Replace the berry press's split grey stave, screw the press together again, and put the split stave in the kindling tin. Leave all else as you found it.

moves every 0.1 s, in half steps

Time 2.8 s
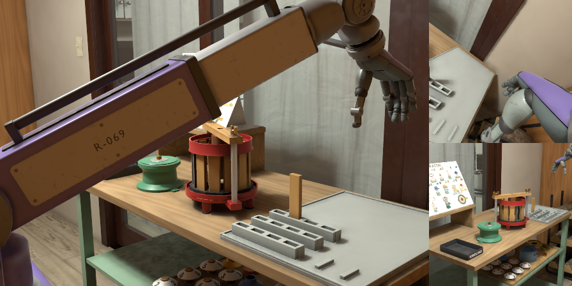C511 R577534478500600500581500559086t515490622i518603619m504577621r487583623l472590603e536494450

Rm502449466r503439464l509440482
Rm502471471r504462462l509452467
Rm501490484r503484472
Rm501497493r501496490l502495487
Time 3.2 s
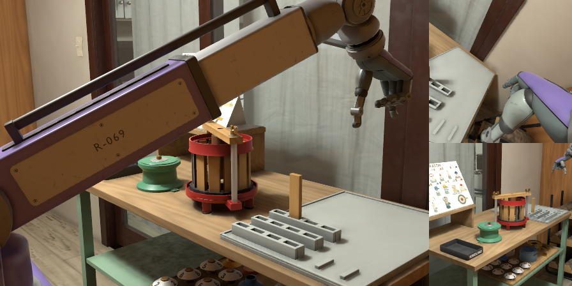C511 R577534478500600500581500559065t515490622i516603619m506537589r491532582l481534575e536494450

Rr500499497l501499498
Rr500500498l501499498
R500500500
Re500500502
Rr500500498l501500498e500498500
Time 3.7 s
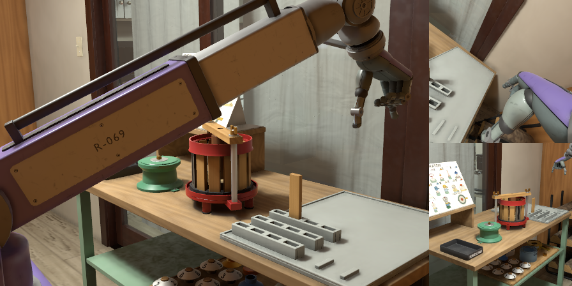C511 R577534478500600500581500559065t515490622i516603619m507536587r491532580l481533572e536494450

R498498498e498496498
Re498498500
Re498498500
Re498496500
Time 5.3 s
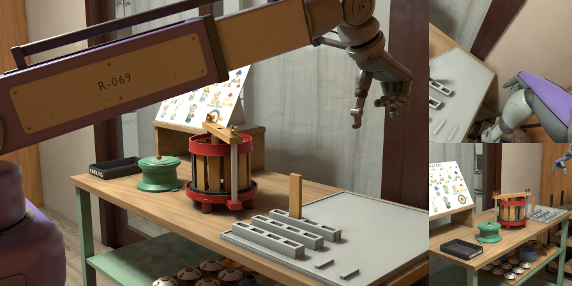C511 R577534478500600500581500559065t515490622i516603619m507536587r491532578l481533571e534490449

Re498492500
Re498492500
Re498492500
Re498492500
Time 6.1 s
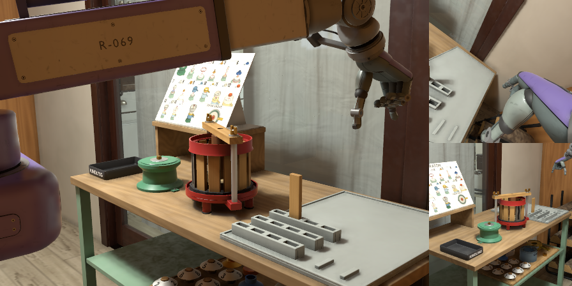C511 R577534478500600500581500559065t515490622i516603619m507536587r491532578l481533571e534487449

Re500492500
hold
R498498500e498496500
hold
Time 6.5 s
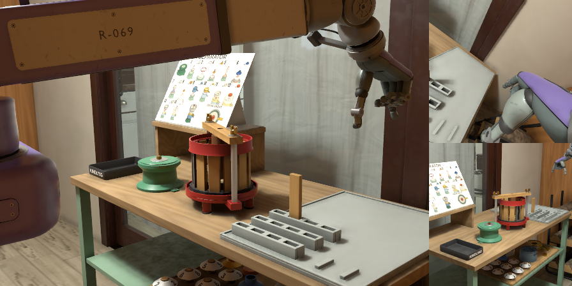C511 R577534478500600500581500559065t515490622i516603619m507536587r491532578l481533571e534486449

hold
hold
hold
hold
B500503500
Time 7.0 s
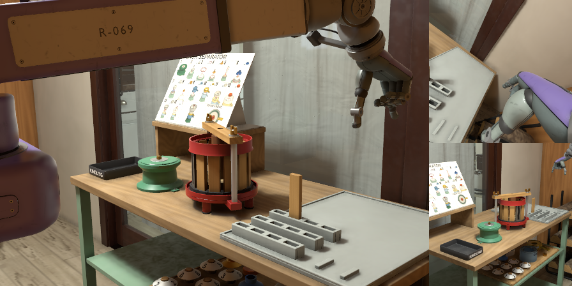C511 R577534478500600500581500559065t515490622i516603619m507536587r491532578l481533571e534486449

B499512500
B498525500
B496538500
B495549500
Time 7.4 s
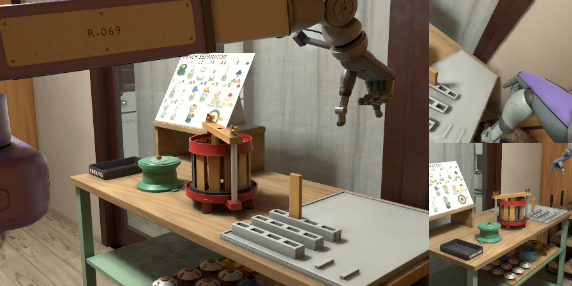C511 R570534486500600500581500559065t515490622i516603619m507536587r491532578l481533571e528486456

B495557500
B495564500
B495566500
B494566500
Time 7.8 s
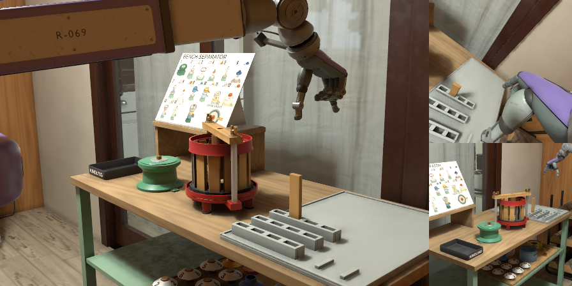C511 R553534506500600500581500559065t515490622i516603619m507536587r491532578l481533571e511486475

B494563500
B495556500
B496546500
B497536500
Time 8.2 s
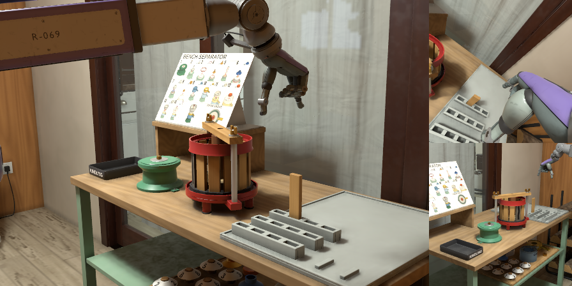C511 R538534523500600500581500558065t515490622i516603619m507536587r491532578l481533571e496486493

B498523500
B499511500
hold
hold
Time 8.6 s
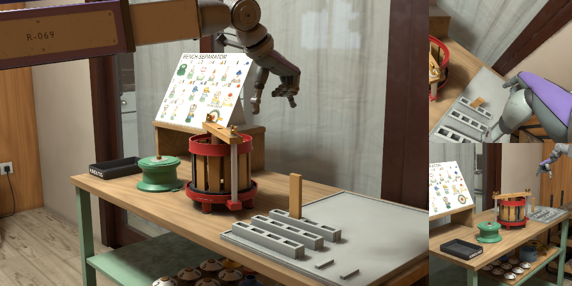C511 R536534526500600500581500558065t515490622i516603619m507536587r491532578l481533571e492486497

hold
hold
hold
hold
R495498507t500502500i500499500
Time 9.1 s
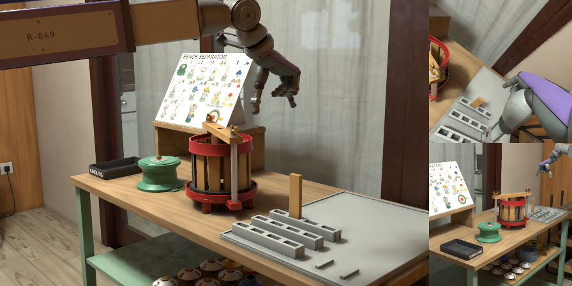C511 R535534526500600500581500559065t515490622i516603619m507536587r491532578l481533571e492486498

R489498521498498498500t500505500i499496501
R480498542496494497500t500509500i499493502
R474498561496492497500t500510500i499491503
R467498576495490495500t500511500
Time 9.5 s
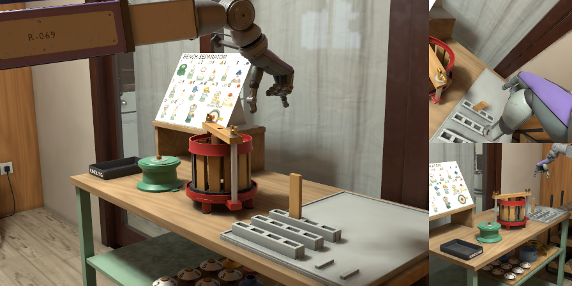C511 R532534534501600498579500561053t515499622i515596621m507536587r491532578l481533571e489486504

R465498582495490495500t500511500i500493502
R462498586495490495500t500511500i500492501
R462498586495490495500t500509500i500490501
R460498585495490495500t500506500i500490501
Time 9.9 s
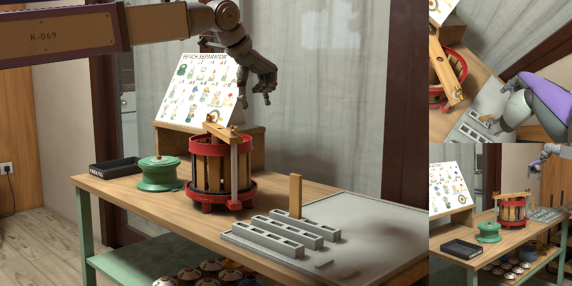C511 R525534551505600494575500566035t515511622i515586622m507536587r491532578l481533571e483486519

R462498584497490496500t500505500i500490501
R462498584497488496500t500504500i500489500
R462498586497488496500t500504500i500490500
R462498586495490493500t500506500i500494500
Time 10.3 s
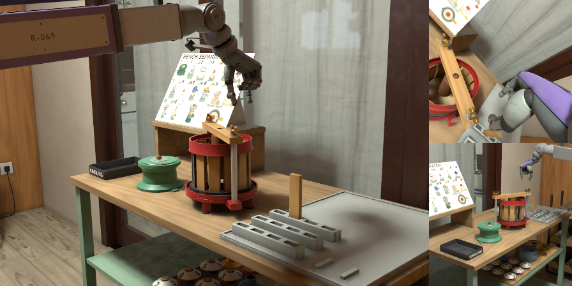C511 R518534568509599491570500572022t515517622i515573623m507536587r491532578l481533571e477486534

R462498586495490493500t500507500i500494500
R462498584497490494500t500507500i500495500
R462498584497488496500t500504500
R463498582497490496500t500504500
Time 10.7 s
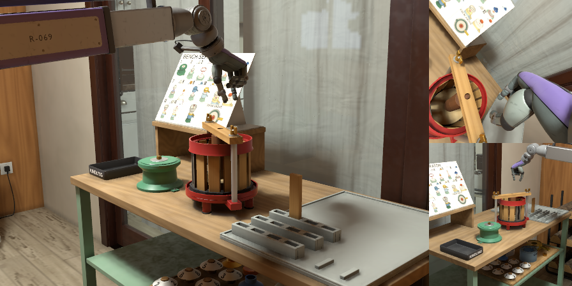C511 R510534585514598488564500576012t515524622i515567623m507536587r491532578l481533571e471486549

R462498584497490496500t500501500i500498500
R462498584497490494500t500508498i501492499m500500499r500499498l501500499
R462498584497488494500t500502500i500501500m499500500r500500499l501500500
R462498584497488494500t500502500i500502500m500500501
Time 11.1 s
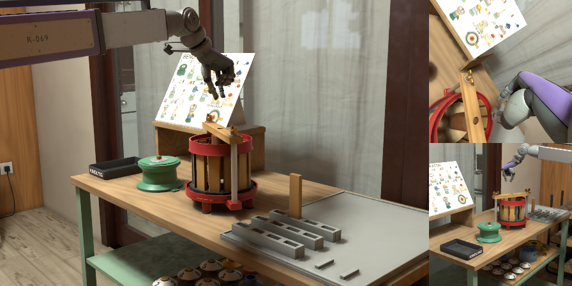C511 R503534602519597486559500581005t515530621i516562622m506536586r491531578l482532570e465486564

R463498582497490494500m500500501
R465502578497490494500
R469506568497492496500
R477514547498494498500
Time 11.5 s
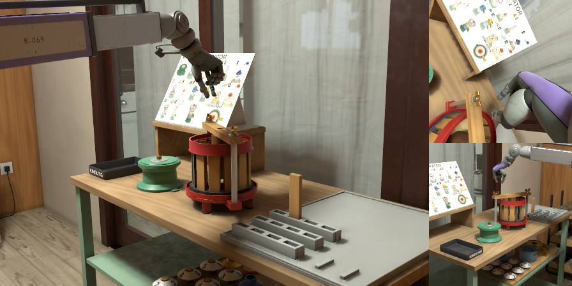C511 R496535618524596485553500585007t515529622i516566622m506536587r491532578l482532570e459487579

R486518528500496498500
R495518509
R498514502
hold
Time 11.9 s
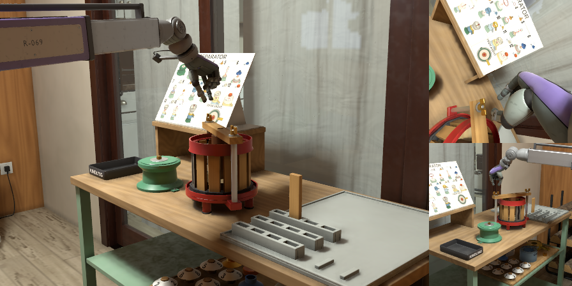C511 R494538622525596485552500586007t515529622i516566622m506536587r491532578l482532570e457490582

hold
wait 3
R499496494
R499494494
hold
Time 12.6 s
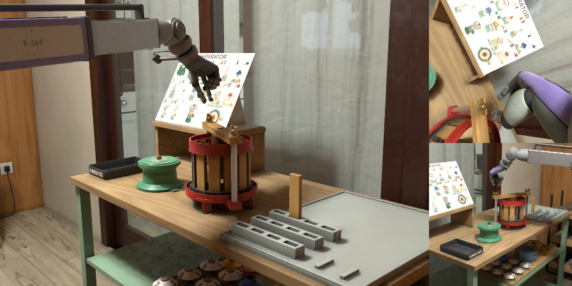C511 R494538622525596485552500586007t515529622i516566622m506536587r491532578l482532570e457491582

R501496496
hold
hold
R503510496500492500500
R507524495500484500500
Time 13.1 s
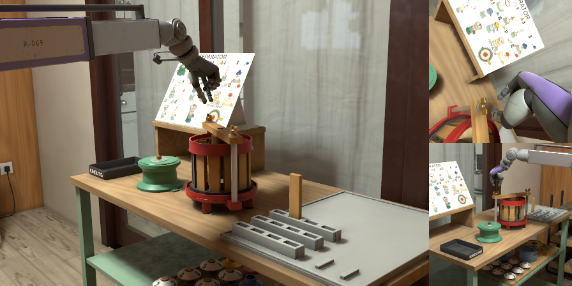C511 R495540622525596486549500587007t515529622i516566622m506536587r491532578l482532570e458491582

R507530493500486500500
R503530494
R498530498
R498530498
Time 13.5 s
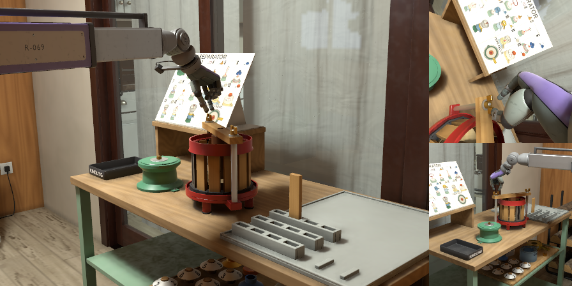C511 R495547621526596487545500589007t515529622i516566622m506536587r491532578l482532570e460497580

R500526498
R499520496500492500500
R499512496500456500500
R499504492500416500500
